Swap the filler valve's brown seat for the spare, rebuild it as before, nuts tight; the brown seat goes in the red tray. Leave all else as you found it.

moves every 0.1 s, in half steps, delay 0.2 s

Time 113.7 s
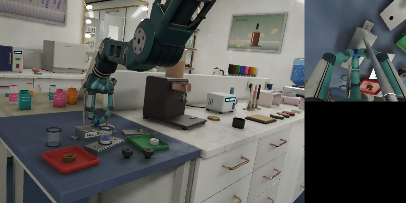C510 R460555452500600500561500421010t500487653i513508653m490506653e502491380

R498482494500492500500
R498480492500488500500t500510495
R500480490500488500500m512493493
R500484492500490500500
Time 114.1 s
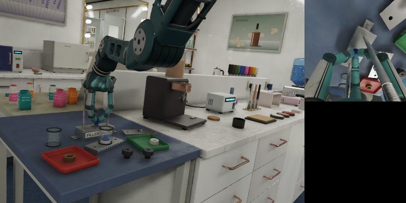C510 R460552451500600500563500422008t500489653i512507653m490506653e503492380

R500490496500494500500
hold
hold
hold
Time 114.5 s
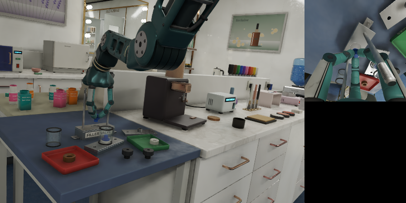C510 R460549450500600501569500427008t500489653i512507653m489506653e503493379

R508482494500498500500
R519468487500494500500
R535472478500488500500
R551490470498486500500t500511494i484491490m514492491
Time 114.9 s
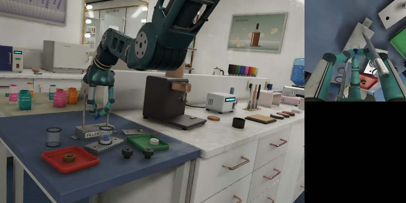C510 R461546449500600501570500429009t500489653i512507653m489506653e505494378

R568504467498486500500t500510495i485491491m513492492
R584514470500488500500t500512494i483490490m515492491
R601520477t500510495i485491491m513492492
R611522487498502500500i485492492m512493492
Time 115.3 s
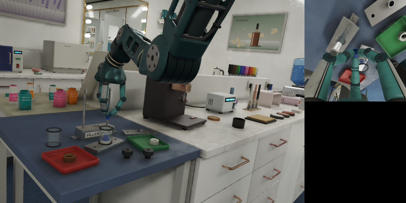C510 R472545443500600500576500435009t500489652i512507653m489506653e510499373

R614522495498510500500
R610522501500514498500
R588520504500514498500
R566516505500510500500
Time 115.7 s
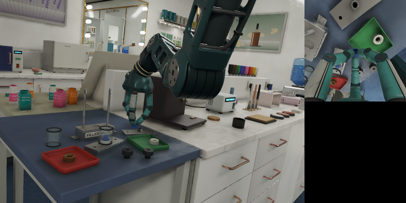C510 R498550441500600500573500432009t500489652i512507654m489506653e523505365

R546520502500506500500
R532524502500504498500
R516516501
hold
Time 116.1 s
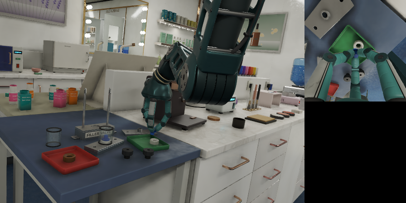C510 R508554442500600500570500428009t500489652i512507654m489506653e526506364

R500500500
hold
R498502500
R498510500
R500518500
R500522500
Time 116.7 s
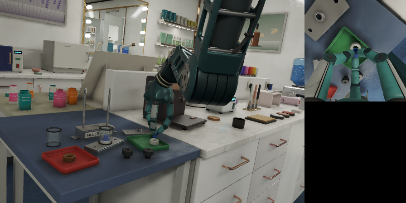C510 R510556442500600500569500428009t500489652i512507654m489506653e527506363

R498520500
R492512496
R484504489
R479500485
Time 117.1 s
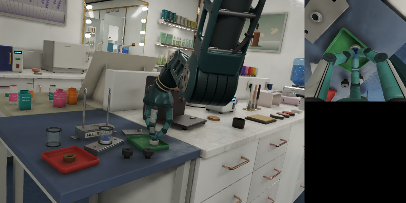C510 R509560442500600500569500428009t500489652i512507654m489506653e527506363

R477500485
R479500487
R482500489
R488500491
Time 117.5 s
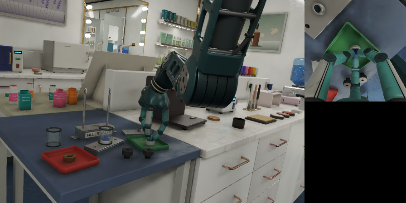C510 R505560439501600500569500428009t500489652i512507654m489506653e526507360

hold
hold
R500500500
Rt500509495i486492492m512493493
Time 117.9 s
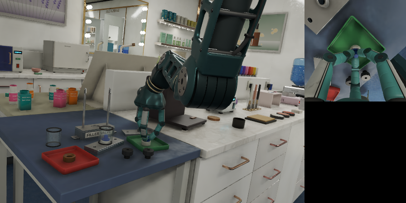C510 R503560438500600500569500428009t500489652i512507654m489506653e525507360

R500502500t500503497i492495494m506497495
Rt500491500i504502498m495503499
R500502500t500483500i512507499m487508500
Rt500482501i514508500m485509501
hold
Rt500496500i505503500m495503500
R500500500
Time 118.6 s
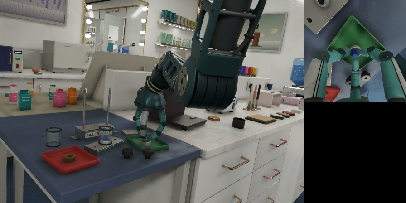C510 R503560438500600500569500428036t500473652i523513652m478513652e525507360

hold
R500502500500498500500
R502504502500494500500
R502508502500492500500
R502512500500490500500
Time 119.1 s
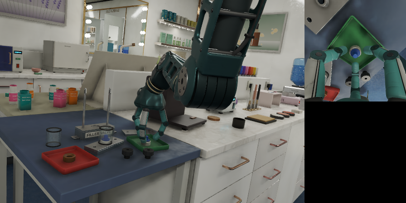C510 R503561438500600500571500429042t500471652i525515652m475515652e525507360

R502514500500490500500
R500514500
R500508500500498500500
hold
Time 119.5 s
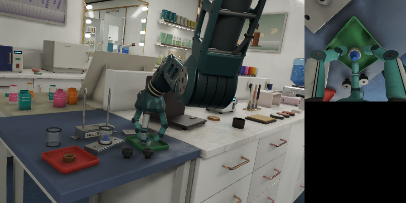C510 R504563438500600500575500433042t500471652i525515652m475515652e526507361

hold
R498502500t500505500i496498500m504498500
hold
Rt500505500m504498500
Rt500505500i496498500m504498500
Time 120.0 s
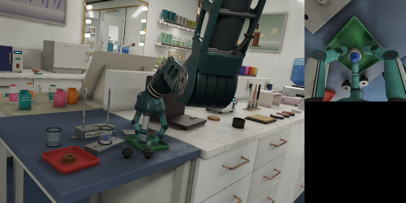C510 R503564438500600500575500434036t500474652i523513652m477513652e525507361

Rt500505500i496498500m504498500
Rt500505500i496498500m504498500
Rt500502500i496498500m504498500
R500498500i499499499m502499499
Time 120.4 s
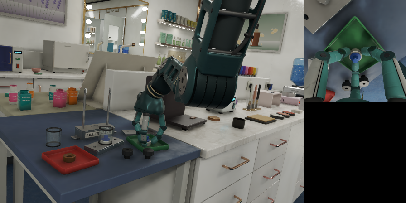C510 R503564438500600500575500434028t500479653i520511652m480511653e525507361

R500494500t500507497i492495496m509495496
R500488500t500513494i485491492m516491491
R500474500t500517491i480489489m520488488
R496462500t500516492
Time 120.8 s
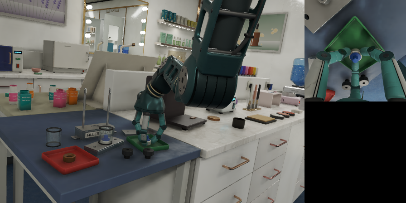C510 R503563438500600500575500434025t500480652i518510652m482511652e525507361

R482452499
R466446500
R448452502
R430462503
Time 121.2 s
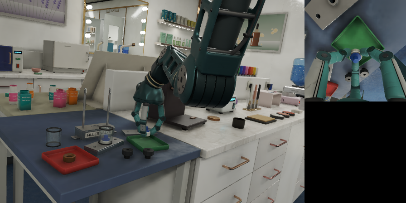C510 R500553438500600500575500434023t500481652i518510652m482510652e524507362

R408468504500502500500
R393470511500504500500
R387476525500506500500
R390486537500508502500
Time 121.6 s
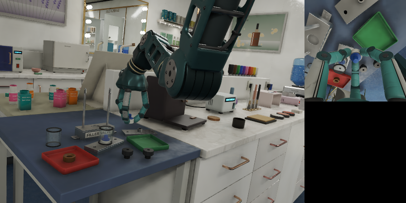C510 R482546439501600500574500433023t500481652i518510652m482510652e517504366

R406510546500508502500
R430534547500508502500
R458552532500506500500
R481556517
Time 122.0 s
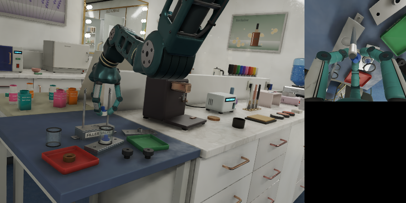C510 R462548448500600500570499429023t500481652i518510652m482510652e505495377

R496538506
hold
hold
hold
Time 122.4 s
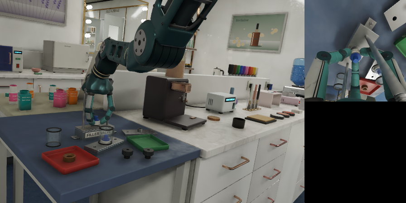C510 R459555450501600500569499428023t500481652i518510652m482510652e503492379

R502510500
R502518500
R502516500
hold
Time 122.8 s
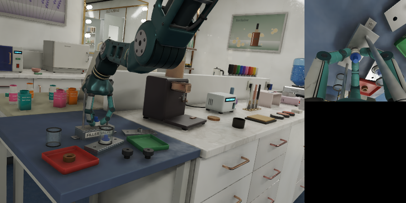C510 R460557450501600500569499428023t500481652i518510652m482510652e503492379

hold
Rt500511495i486492493m514491493
R500506500t500504499i495497498m505497498
Rt500499500i501500500m499500500
Rt500499500
Rt500498500i501501500m499501500
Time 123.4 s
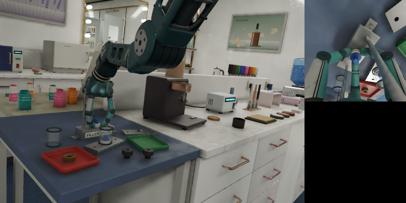C510 R460557450500600500569500428024t500481652i518511652m482511652e503492380

R500504500t500498500i502501500m498501500
R502488498
R502474498t500498500
R500476498
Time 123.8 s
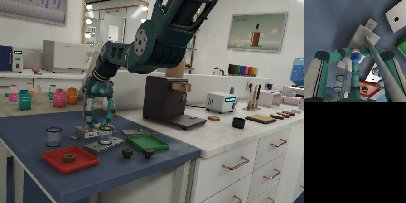C510 R460557450500600500569500428029t500478652i520512652m480512652e503492379

Rt500498500
R500498498
hold
Rt500502501i499499501m501499501
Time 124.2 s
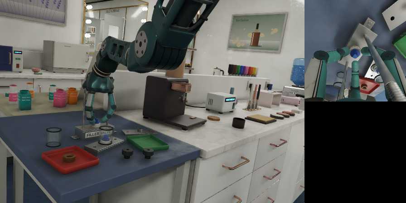C510 R460554449500600500569500428032t500476652i521512652m479512652e503493379

R500500502t500508501i494496501m506497501
R500502502t500511500i490495500m509495500
Rt500511500i489494500m511494500
R500500500t500505498i494497497m506497497
Rt500505497i494496496m507496496
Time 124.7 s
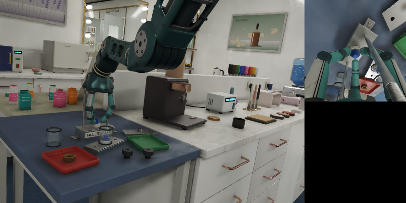C510 R460554450501600500569500428021t500482653i517510653m483510653e503493379

Rt500507497i492495495m509495495
R500506500t500508497i490495496m510494496
R500512500t500508497i489494495m511494495
R500518500t500508497i488493494m512493494
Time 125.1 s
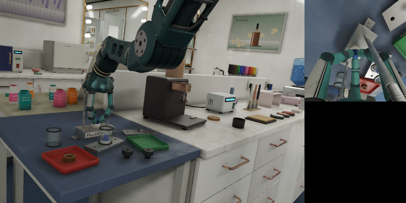C510 R460554450500600500569500428010t500488652i512507652m488507652e503493379

R500520500t500508496i487492492m513492492
R500524498t500509496i486492492m514492492
R500528498t500510495i485491491m515491491
R500532498t500511494i484491490m517490490
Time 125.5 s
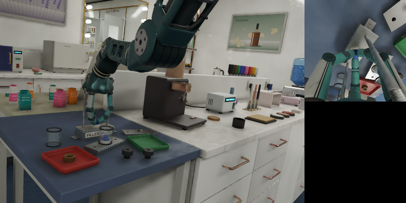C510 R460555450500600501569501428009t500490651i512507652m487507652e503492380

R500534498i483490490
Rt500512494i482489489m519489489
Rt500513493i481489488m520489488
Rt500514492i480488487m521488487
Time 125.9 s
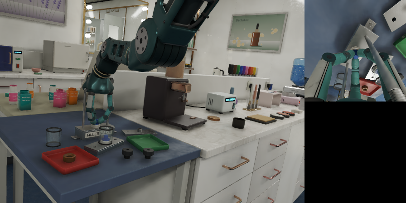C510 R460555450500600501569501428009t500490651i512507652m487507652e503492380

hold
R502530498
R502516498t500503497i490494493m511494493
R502502498t500483501i510505499m491505499
R500500498t500471501i523514500m477513500
R500498498t500471502i527515501m474515501
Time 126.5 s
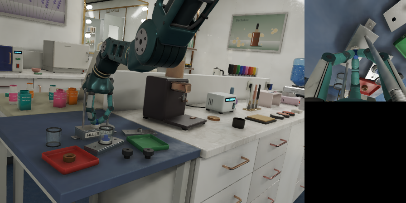C510 R460555450501600500569500428011t500488650i512507651m487507651e503492380

Rt500480500i520511501m480511501
Rt500492500i509505500m491505500
Ri502501500
R500498502
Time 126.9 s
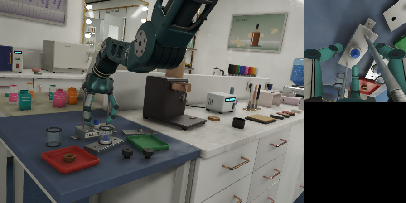C510 R460554450500600500569500428069t500458652i537521652m463521652e503493379

R500486502
R500470498
R495460488
R485460477500496500500
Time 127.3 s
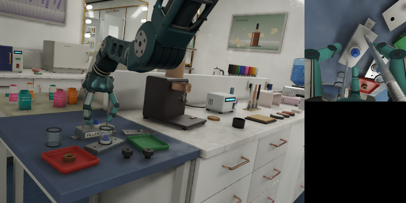C510 R460551450500600500569500428070t500457652i537521652m463522652e503493379

R478470467500492500500
R470480457500490500500
R457486440500488500500
R443490425500484500500
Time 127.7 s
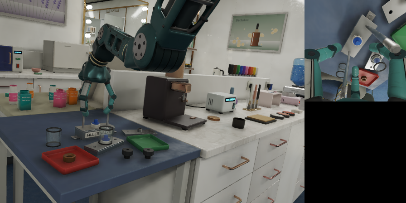C510 R456545443500600500572500431070t500457652i537521652m462522652e502495375

R436502419498482500500
R436512423498480500500
R445518439500484500500
R458518458500488500500
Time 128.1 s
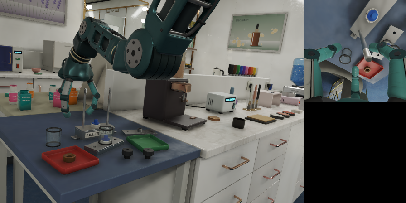C510 R443545427500600500580500440070t500457652i537521652m462522652e499498367

R471518475498492500500
R483514485
R490508492500498502500
hold
